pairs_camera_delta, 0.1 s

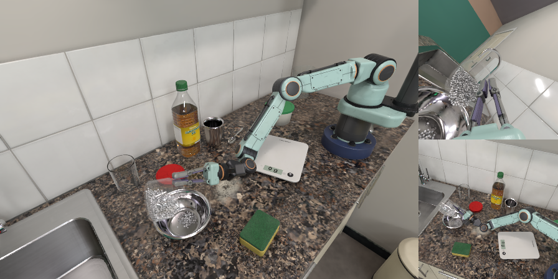R -70 93 516, -86 6 -51, -1 -99 -10, 4. Camera 1432, -4 -81 -58

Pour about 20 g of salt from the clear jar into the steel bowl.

position x=-8 y=-3 z=+8 rotation rx=-4.5 ry=-0.1 rz=-2.2 grip=-4
